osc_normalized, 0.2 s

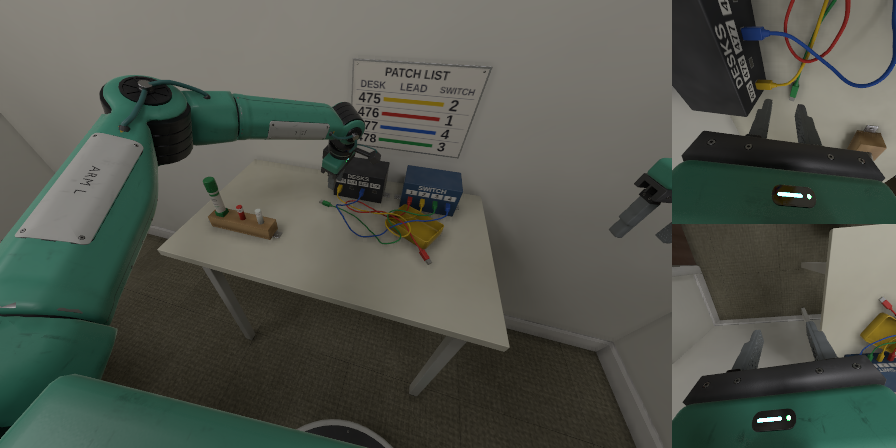R 519 -436 236, 0 0 -100, 0 100 0, 60. L 763 138 106, 26 18 -95, -92 35 -18, 32. Camera 136 14 532, 71 14 -69, 19 -98 0

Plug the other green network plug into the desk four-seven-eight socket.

[0.000, 0.000, 0.000, 0.000, 0.000, 0.000, -0.09, 0.002, 0.089, -0.150, -0.028, -0.019, 0.168, 0.41]
